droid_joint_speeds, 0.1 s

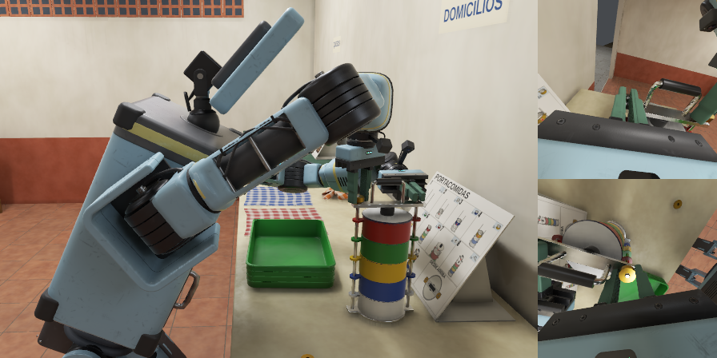R joints 152 13 -107 92 124 -83 131, 458 -14 295, 0 0 -100, -86 -50 0, 27. L joints 95 26 -59 77 137 -51 -66, 595 -16 296, 0 -100 -9, -100 0 0, 7. Torso joints 410. Base. Camera 189 -928 580, 7 97 -25, 100 -7 0

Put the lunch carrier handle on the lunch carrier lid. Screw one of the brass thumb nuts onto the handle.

[0.00, 0.00, 0.00, 0.00, 0.00, 0.00, 0.00, 0.62, 0.00, 0.00, 0.00, 0.00, 0.00, 0.00, 0.00, 0.96, 0.000, 0.000, 0.000, 0.00]
